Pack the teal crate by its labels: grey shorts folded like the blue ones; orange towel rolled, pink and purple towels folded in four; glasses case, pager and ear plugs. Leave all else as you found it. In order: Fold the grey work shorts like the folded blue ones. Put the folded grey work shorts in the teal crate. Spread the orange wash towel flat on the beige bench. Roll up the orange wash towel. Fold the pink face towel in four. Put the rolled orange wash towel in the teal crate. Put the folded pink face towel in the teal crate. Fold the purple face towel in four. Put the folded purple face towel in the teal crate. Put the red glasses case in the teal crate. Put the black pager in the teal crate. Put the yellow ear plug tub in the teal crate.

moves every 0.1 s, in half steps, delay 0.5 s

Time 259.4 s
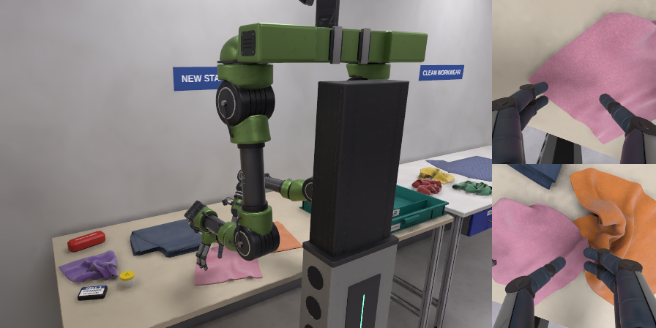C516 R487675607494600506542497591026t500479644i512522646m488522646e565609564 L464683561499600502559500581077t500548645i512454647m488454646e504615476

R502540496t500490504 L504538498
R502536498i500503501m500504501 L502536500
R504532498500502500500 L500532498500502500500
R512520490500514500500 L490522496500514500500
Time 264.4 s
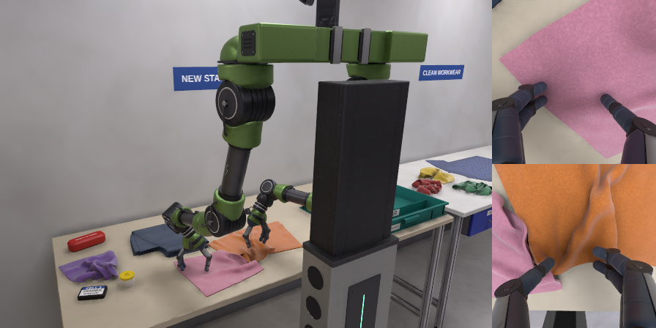C516 R510681599497600505576499565062t500460646i512538647m488539647e586615548 L446694567500600500599500485080t500549645i512452647m488452647e481612506

R552520560500458496500t500496500i500505500m500505500
R554520558502458494500t500491500i500509500m500509500
R554520558502458496500t500495499i500505499m500505499 Lm500499500
R552520560502456496500t500491499i500509499m500509499
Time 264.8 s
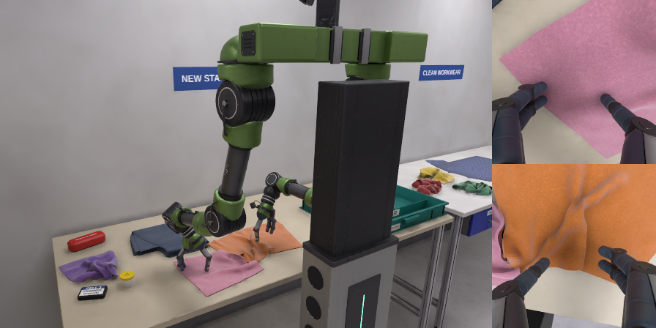C516 R518679610495600508559497580075t500454646i512545647m488545647e584615552 L446694567500600500599500485080t500549646i512452647m488452647e481612506

R552522560500456496500t500495500i500505500m500505500
R552522560500456494500t500492500i500508500m500508500
R554520560500458494500t500497500i500503500m500503500
R554520558502458496500t500493500i500507500m500507500
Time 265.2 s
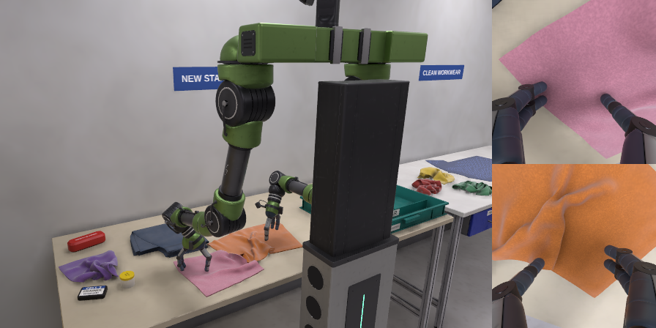C516 R527682621495600507535495593095t500443646i512555647m488556647e580613562 L446694567500600500599500485080t500549646i512452647m488452647e481612506

R550520556502458496500 Lt500500499
R537524541498466496500
R521526527494476494500
R512528514492484492500
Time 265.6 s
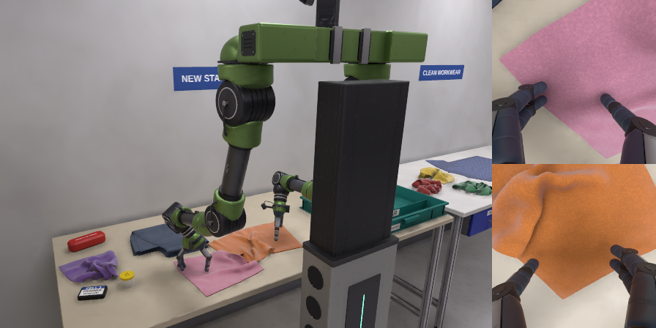C516 R535686630495600506514494599109t500436646i512563647m488563647e578611569 L446694567500600500599500485080t500549646i512452647m488452647e481612506

R508528508492486492500
R518520505494488494500
R528510503496488498500
R526502499 Lt500500501
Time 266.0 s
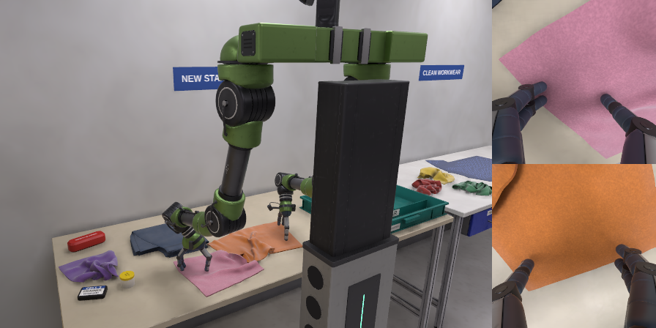C516 R543690640496600505489495599123t500429645i512570647m488570647e575606580 L446694567500600500599500485080t500549645i512452647m488452647e481612506

hold
hold
hold
Lt500501500
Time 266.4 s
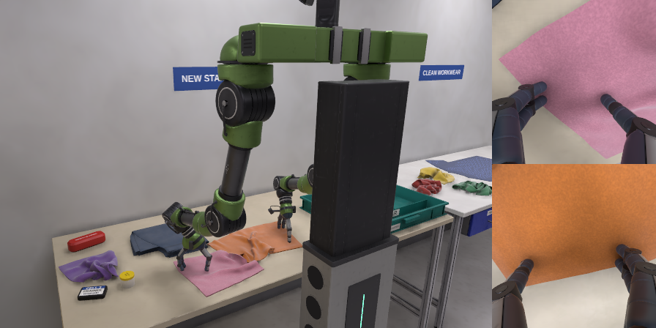C516 R545694641500600501481499598124t500429645i512570647m488570647e573603586 L446694567500600500599500485080t500549645i512452647m488452647e481612506

Rt500499500
R510500500500498500500 Lm500499500
R522500501500494500500 Lm500499500
R536500503500492500500 Li500500499m500500501
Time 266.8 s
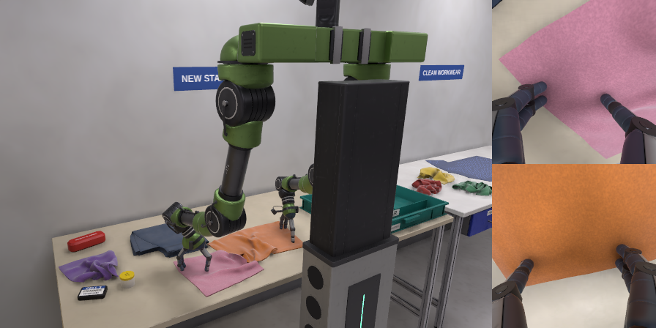C516 R548694641500600500479500598124t500429645i512570647m488570646e574603585 L446694567500600500599500485080t500549646i512452647m488452647e481612506

R542500501500490500500t500501500 Lm500500501
R546500502500490500500 Lm500499500
R546500503500488498500 Lm500500499
R546500503500488498500 Li500500501
R546500503500488498500
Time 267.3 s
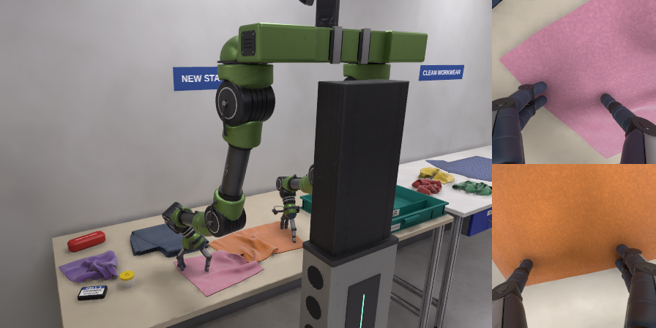C516 R549694642499600500477500597125t500428645i512570647m488570647e575604585 L446694567500600500599500485080t500549646i512452647m488452646e481612506

R546500502500490500500
R546500503500490500500 Lm500500501
R538496501502494502500
R520486501510504506500t500501501
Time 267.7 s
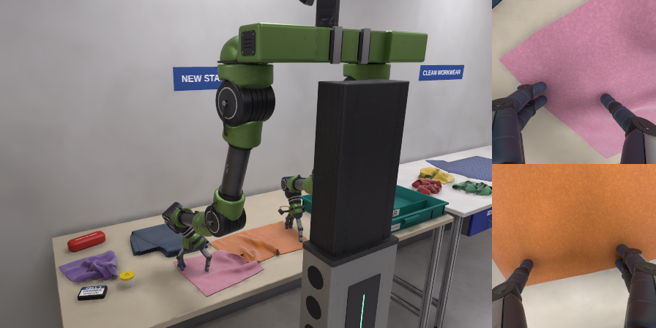C516 R557694642500600500471500596124t500429645i512570647m488570646e577605584 L446694567500600500599500485080t500549646i512452646m488452646e481612506

R504476498516512509500
R494468498520518513500
R488466498518524513500t500503501i500498501m500498501
R482466497512532512500t500511502i500491502m500491502
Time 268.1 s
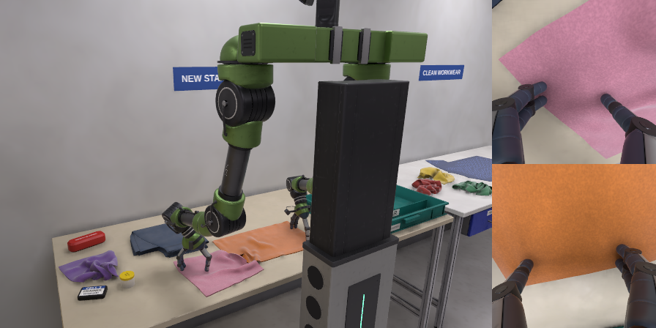C516 R564694643499600500466499594124t500429645i512570647m488570647e580606582 L446694567500600500599500485080t500549646i512452647m488452646e481612506

R478466499508536512500t500503499i500496500m500496500 L502502498
R476466499506540512500t500499500i500501500m500500499
R476464497506540514500t500507501i500494501m500494501 Lt500500499i500501500
R476462495504542514500t500501499i500499499m500499499
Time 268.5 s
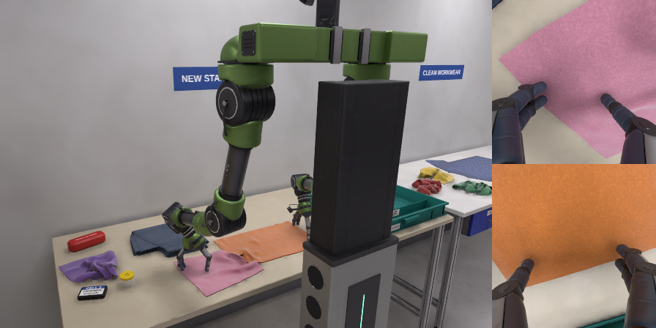C516 R564690643494599510474489596122t500430646i512570647m488570647e584610574 L446694567500600500599500485080t500549646i512452647m488452647e481612506

R476460497504540514500m500497499
R476460495504540512500t500499498i500500498m500498499
R476462497504540512500t500503499i500497499m500496499 Lt500500501
R476462497504542512500t500504500i500496500m500497500
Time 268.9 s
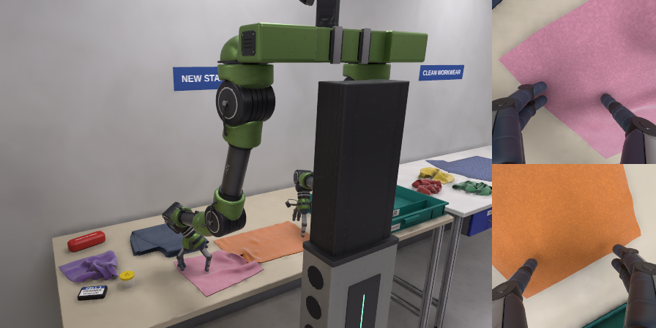C516 R561685644491598515492484598115t500434647i512566648m488565647e585611570 L446694567500600500599500485080t500549646i512452647m488452647e481612506

R476462495502542514500t500505500i500495500m500495500
R476458495500542514500t500503500i500497500m500497500
R478456491498540514500t500513501i500490501m500489501
R476454491498540512500t500503500i500497500m500497500
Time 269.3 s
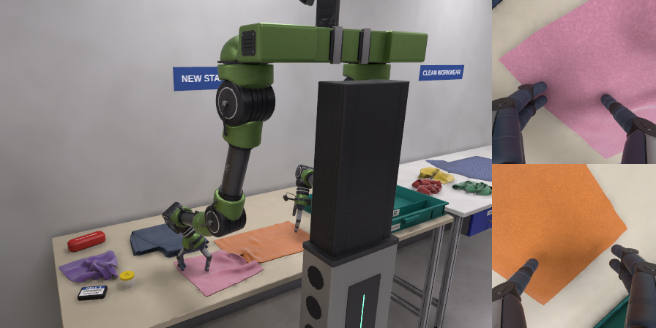C516 R557679643488597520516482597107t500437646i512562647m488561647e586612566 L446694567500600500599500485080t500549645i512452647m488452647e481612506

R476452491496542512500t500504500i500495500m500495500 Lt500499500
R476452491496542512500t500502499i500496499
R476452491496542514500i500496500m500496500
R476454491496540514500t500504500i500495500m500496500
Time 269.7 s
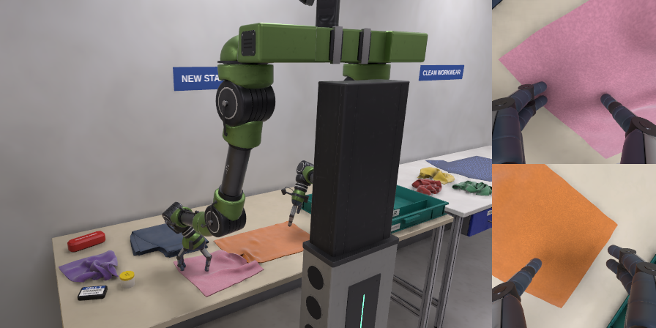C516 R553672643486596524542484589094t500445646i512556647m488554647e587614561 L446694567500600500599500485080t500549646i512452647m488452647e481612506

R476454489496540514500t500505500i500495500m500495500
R476454489496540512500t500505500i500495500m500495500
R480460491498534510500i500497500m500498500
R488474494498522508500t500514499i500489500m500489500 Lm500499499
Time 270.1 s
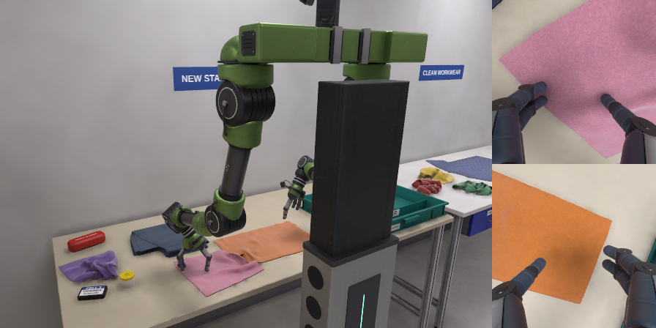C516 R549665642486596525561489579084t500449646i512551646m488550647e588614558 L446694567500600500599500485080t500549646i512452647m488452647e481612506

Rt500505500i500496500m500496500
R498496498500504502500t500498500i500501500m500501500 Li500501500
R500498500i500504500m500504500
Lm500500501
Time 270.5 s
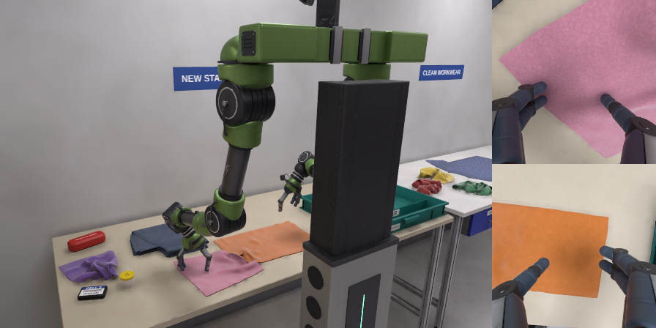C516 R545658641485595526577495563074t500454645i512545646m488545647e588615555 L446694567500600500599500485080t500549646i512452647m488452647e481612506

Ri500501500
hold
R482500487t500501500i500499500m500499500 L500496498t500499500i500502500m500501500
R451502470498498498500 L498486500504500502500m500501500
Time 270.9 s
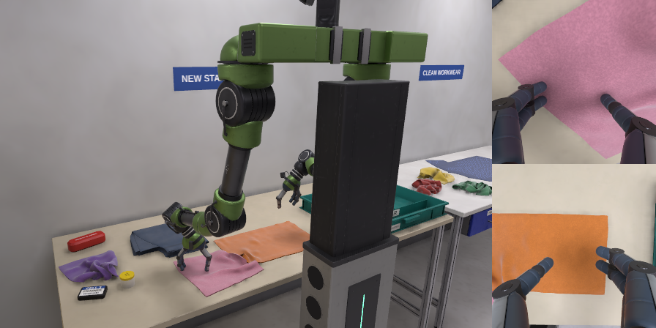C516 R544656640484595526582498558066t500459645i512542647m488541647e589615553 L446694567500600500599500485080t500549646i512452647m488452646e481612506

R422504451498496496500t500502500i500498500m500498500 L494476500508498504500t500496500i500503500m500503500
R404506441496494496500t500507500i500494500m500495500 L492468502510498506500t500489499i500508500m500508500
R400510437496492496500t500502500i500498500m500498500 L490466504510500506500t500480498i500515499m500515499
R400518437494490496500 L486470508508504506500t500501500i500501500m500501500
R404524439494490494500 L482476509508510506500t500505500i500498500m500498500
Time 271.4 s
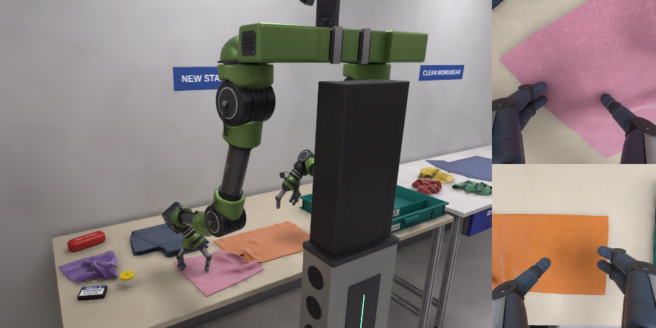C516 R542656639484595526582497558069t500457645i512543647m488542647e589615552 L446694567500600501599500485079t500548646i512453646m488453646e481612505

R406528441494490494500 L478478513506512506500t500508501
R406528441494488496500 L476480513506514506500t500501500i500500501m500500501
R408528441492488496500 L476480513506514506500i500501500m500501500
R408528439492488496500i500499500 L476480513506514506500t500497500i500502500m500502500
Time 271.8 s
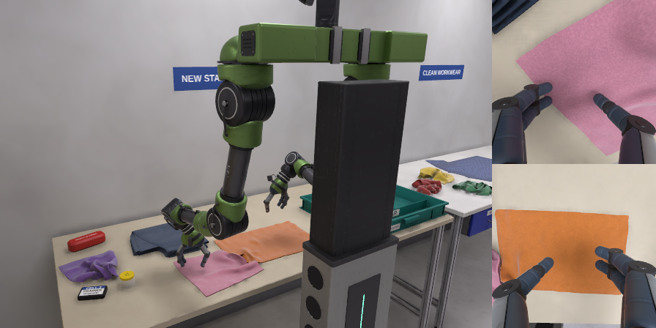C516 R528657631486596524580496560062t500460645i512539647m488539647e587615551 L444689568497600505599504486055t500535645i512463646m488462646e483613503

R408528439492488496500 L475480515506514506500t500489499i500508499m500508499
R408530439494488496500t500501500m500499500 L475480515506514506500t500497500i500502500m500502500
R408530441494488496500 L478480513506514506500t500488498i500510499m500510499
R408530441494488494500t500503500i500498500m500498500 L478480513506514506500t500500501i500502500m500502500
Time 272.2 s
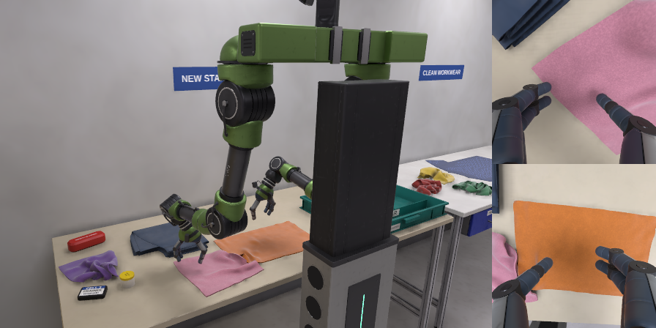C516 R512662622489597520576495565063t500459645i512540647m488540647e584615553 L440686570494599509598508480067t500542645i512459647m488459647e482613504

R408528441494488494500t500501500i500499500m500499500 L478480513506514506500t500496500i500503500m500503500
R408528441492488494500 L476480513506514506500t500502501
R408528441492490496500 L475480515506514506500
R424522449494492496500 L482484511504512504500
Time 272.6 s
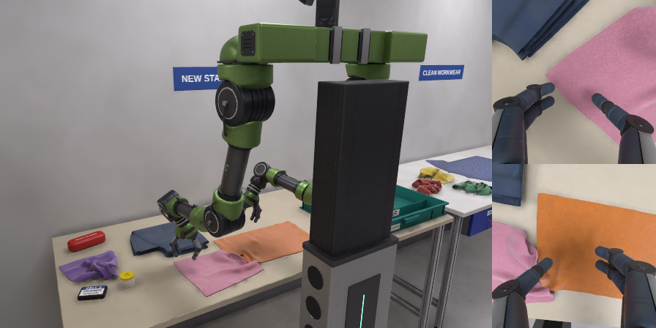C516 R497667612491598516571496570063t500459645i512539647m488539647e578614556 L436683573492599513595512472055t500536645i512463646m488463646e480612505

R453514466496494498500 L490490508t500501500
L496494502502504502500
R496500494
hold
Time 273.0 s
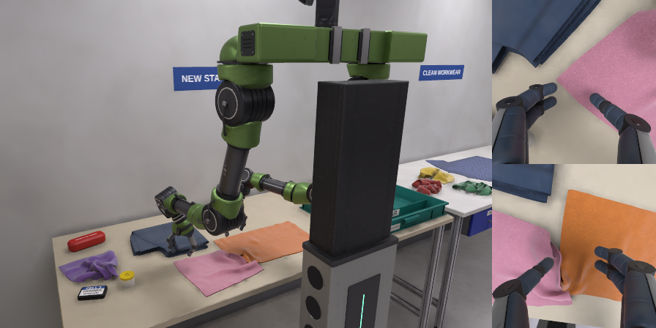C516 R482672603494599511566495575060t500461645i512538647m488538647e569611559 L432680575490598517592516465049t500533645i512467646m488467646e479612507

L504498500
hold
hold
hold
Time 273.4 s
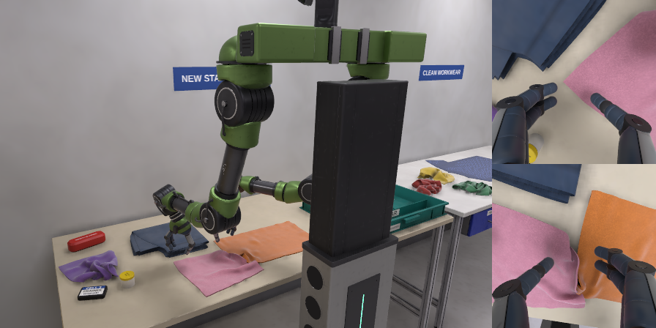C516 R473675598495599509564496577061t500461645i512538647m488538647e561609561 L430679577489598519591518461050t500534645i512467646m488467646e477611508

L504498500
hold
L504498500
hold
hold
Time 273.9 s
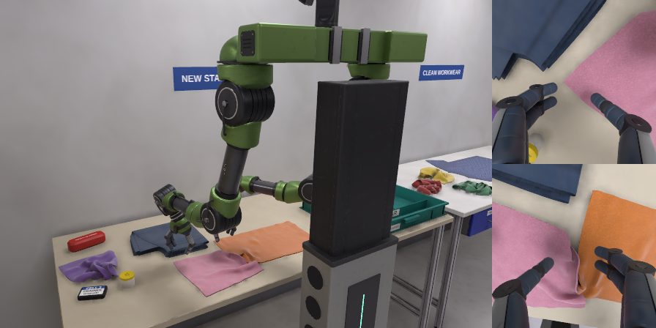C516 R473675598495599509564496577061t500461645i512538647m488538647e561608561 L430679577489597519590518461050t500534645i512467646m488467646e477611508

R526496511500504502500t500502500i500498500m500498500 L520508513496508500500
R547492524500506502500t500508499i500494499m500494499 L537518525492518500500
R567490532500510502500t500503500i500498500m500498500 L551526538490524500500
R573490536500510500500t500512498i500491499m500491499 L557530542490528500500
R577490537500510500500t500500501i500498500m500498500 L559530542490528500500t500496499i500503500m500503500
R571490534500510500500t500506499i500495499m500494499 L557532540488528500500t500499500i500500501m500500501
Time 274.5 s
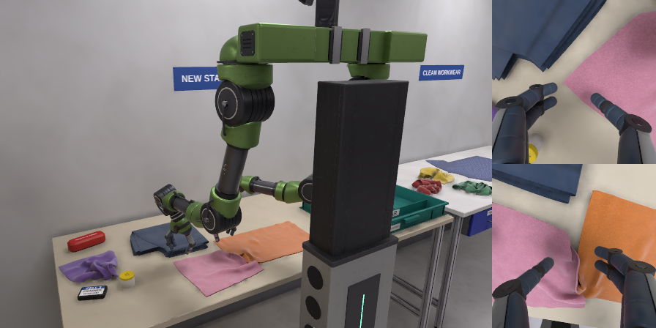C516 R473674598495599509564496577061t500461645i512538647m488538647e561608561 L430679577489597519590518461050t500534645i512467646m488467646e477611508

R553492524t500496501i500502501m500502501 L545546533484526495500m500501500
L531556527480524491500i500499500
L515554517480518489500
Rm500501500 L508542506484510491500i500501500
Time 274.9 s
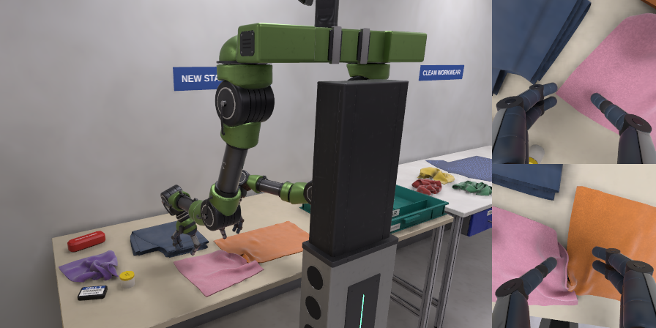C516 R482673602495599509567497574050t500467645i512534646m488534646e567611560 L437682582491598516586516451050t500534645i512467646m488467646e477610513

L506524498490504494500t500494499i500505499m500504499
R502498498 L508510494t500497500i500503500m500503500
L508504492t500496500i500505500m500504500
L508504492t500494499i500505499m500505499
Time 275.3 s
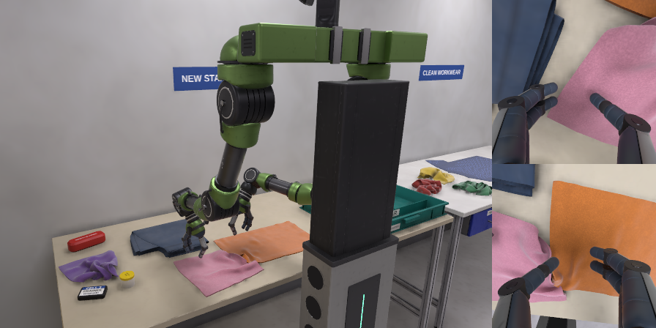C516 R491672606495599509570497571047t500468645i512532647m488532647e573612558 L444690588495599509577510438048t500533645i512468647m488468646e475606523

L508504492t500481494i500516496m500515496
L508504492t500470487i500525491m500524492
L508502492t500471487i500524492m500524492
L508498492t500480491i500518494m500518494
